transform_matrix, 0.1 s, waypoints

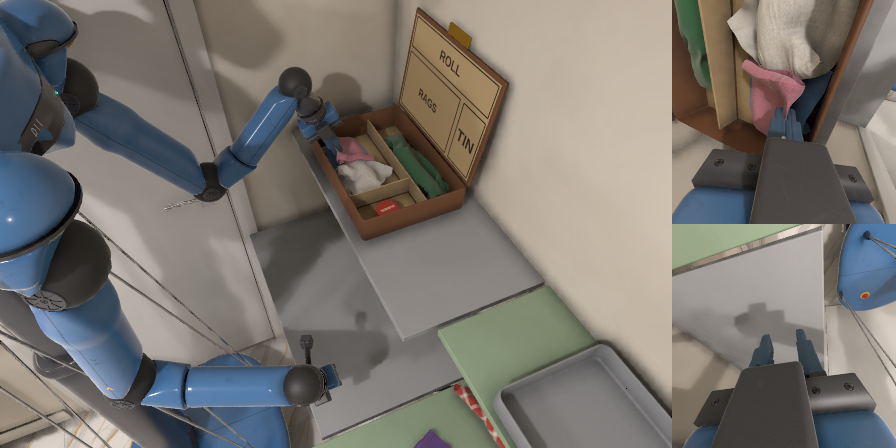R 384 -232 122, 28 33 -90, -96 10 -26, 35. L 599 218 422, 37 -1 -93, -93 2 -37, 4. Base. Camera 303 -669 1196, 20 63 -75, 93 -36 -5
right matrix: -0.002 -0.961 0.276 0.384 -0.941 0.096 0.326 -0.232 -0.340 -0.259 -0.904 0.122; gripper: 0.035
left matrix: -0.021 -0.927 0.374 0.599 -1.000 0.019 -0.008 0.218 0.001 -0.374 -0.927 0.422; gripper: 0.004
base: 0.000 0.000 0.000

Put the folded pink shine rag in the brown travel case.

right matrix: 0.002 -0.958 0.285 0.384 -0.943 0.093 0.319 -0.232 -0.332 -0.270 -0.904 0.122
left matrix: -0.021 -0.922 0.388 0.592 -1.000 0.019 -0.008 0.218 0.000 -0.388 -0.922 0.420; gripper: 0.000
